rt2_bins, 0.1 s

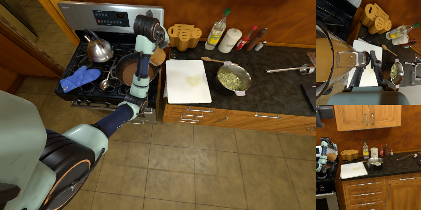R 181 586 282, 27 68 -68, 81 23 55, 10. Base. Head 96 68. Camera 194 56 680, -4 37 -93, 99 10 0

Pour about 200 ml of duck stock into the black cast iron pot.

0 127 128 130 130 122 128 255 128 128 128 128 128
